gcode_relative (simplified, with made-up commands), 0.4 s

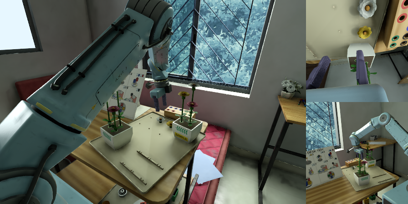R 661 45 925, 3 -16 -99, 100 0 3, 60. Camera 42 -266 1232, 79 47 -40, 52 -86 0

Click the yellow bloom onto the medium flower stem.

G91 G1 X47.2 Y-20.3 Z-65.6 A-2.5 B1.7 C8.8 S60.3
